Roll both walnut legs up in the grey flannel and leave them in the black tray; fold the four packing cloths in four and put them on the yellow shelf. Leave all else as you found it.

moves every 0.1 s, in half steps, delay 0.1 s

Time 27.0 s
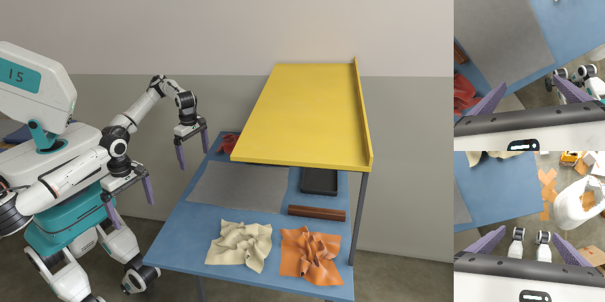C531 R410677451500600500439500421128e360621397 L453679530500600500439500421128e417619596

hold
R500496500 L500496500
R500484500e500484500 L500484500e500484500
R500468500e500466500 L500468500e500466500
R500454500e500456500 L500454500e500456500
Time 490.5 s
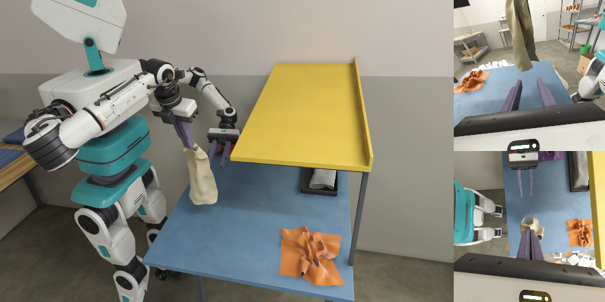C531 R462623467512596526587502451002e402578398 L474674511475535410404500526040e451624629

R503498501499530503500 L500502487498500501500
R502498499499532503500 L497502486496500501500
R500498500499532503500 L497500486
R500498500499532503500 L497500486497500499500
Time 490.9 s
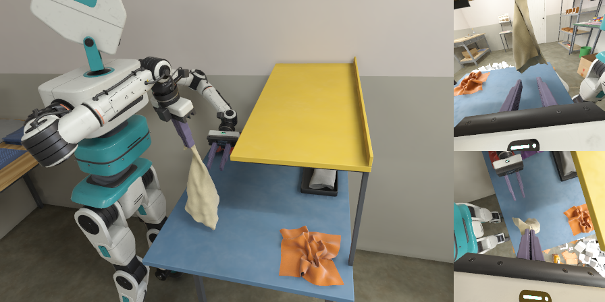C531 R462623467516596522573503432002e402576399 L474675508475533409404499527040e452626628

R500498500497530503500 L497500486496500499500
R502496499497530503500e501478508 L500502487496500501500
R502496499499532503500 L500502487
R500498500499532503500 L497500486498500501500
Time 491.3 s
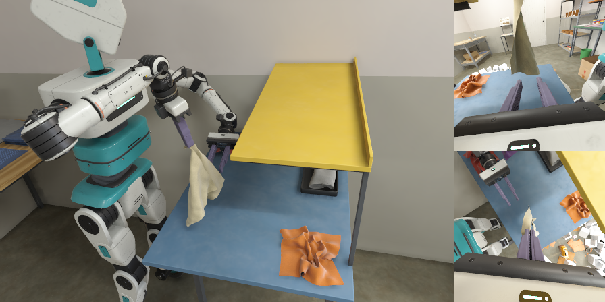C531 R462623467518597516555503416002e402572400 L474675505475531408404500527040e452628626

R500500500499530503500 L497500486496500501500
R500498500499530503500 L498502488496500501500
R500496500497532503500 L498502488
R500498500497532503500 L497500486498500501500
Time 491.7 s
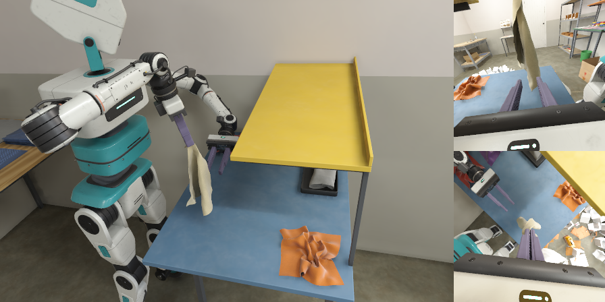C531 R462622467520597511536503407002e403569402 L473675502474529408404500527040e453631624

R500498500499532503500 L499500485496500501500
R499498498499532503500 L499502485
R497498499499530503500 L497500486496500501500
R498498501499530503500e503480514 L498500488
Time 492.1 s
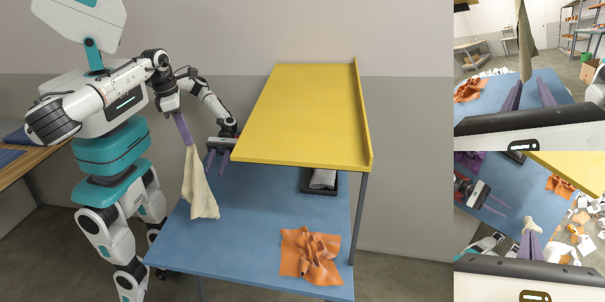C531 R462622467519598504509502400002e405566405 L473675499474527407404500527040e453633622

R500498500499528503500 L498502488498500501500
R500498500499526503500 L498500488498500501500
R500498500498520501500 L499500492
R499498498498512501500 L501500496
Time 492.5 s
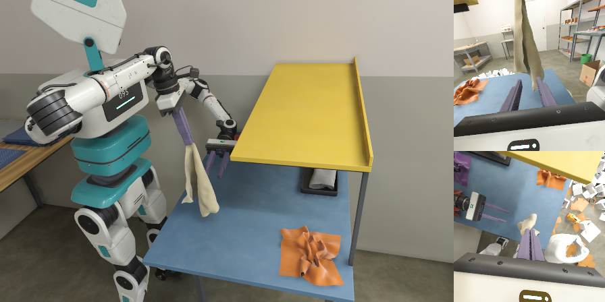C531 R462621467518598499488501401002e406563407 L472675496474525407404499527040e453635620

hold
R500500500500502500500
hold
L500500500
